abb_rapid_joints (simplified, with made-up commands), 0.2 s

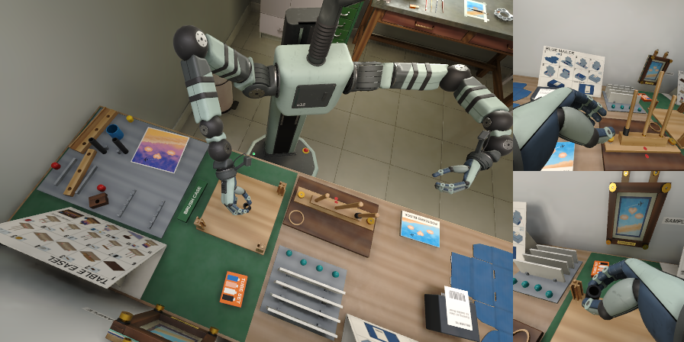R joints 169 39 -9 123 -1 6 16, 520 -280 199, 34 64 -69, 85 -53 -8, 16, tips 13 23 104, 20 51 105, 5 52 105, -8 37 46. L joints 133 78 56 85 37 -53 -38, 500 335 260, -13 -86 -49, -99 16 -3, 20, tips 12 -23 105, 18 -55 105, 3 -55 105, -10 -56 102. Torso joints 649. Base. Camera 744 -294 962, -41 7 -91, 9 100 3
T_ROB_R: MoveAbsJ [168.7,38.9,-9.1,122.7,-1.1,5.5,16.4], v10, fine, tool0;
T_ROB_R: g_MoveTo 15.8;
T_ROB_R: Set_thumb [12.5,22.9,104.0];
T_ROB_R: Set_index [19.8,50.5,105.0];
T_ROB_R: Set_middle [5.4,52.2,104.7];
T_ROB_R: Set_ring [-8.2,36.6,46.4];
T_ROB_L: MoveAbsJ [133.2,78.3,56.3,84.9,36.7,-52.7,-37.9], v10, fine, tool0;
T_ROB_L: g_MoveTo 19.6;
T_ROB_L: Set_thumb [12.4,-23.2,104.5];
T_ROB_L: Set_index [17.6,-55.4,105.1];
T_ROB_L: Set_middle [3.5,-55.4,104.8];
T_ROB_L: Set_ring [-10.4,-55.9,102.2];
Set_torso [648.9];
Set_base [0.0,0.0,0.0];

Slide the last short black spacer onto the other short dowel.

T_ROB_R: MoveAbsJ [166.4,39.7,-6.1,119.4,-4.8,-2.0,11.5], v150, fine, tool0;
T_ROB_R: g_MoveTo 0.9;
T_ROB_R: Set_thumb [13.0,30.9,102.3];
T_ROB_R: Set_index [19.4,47.4,103.8];
T_ROB_R: Set_middle [5.0,46.5,102.2];
T_ROB_R: Set_ring [-8.2,36.6,46.3];
T_ROB_L: g_MoveTo 19.1;
T_ROB_L: Set_thumb [12.3,-23.2,104.5];
T_ROB_L: Set_index [17.6,-55.6,105.1];
T_ROB_L: Set_middle [3.5,-54.7,104.9];
T_ROB_L: Set_ring [-10.5,-55.7,102.2];
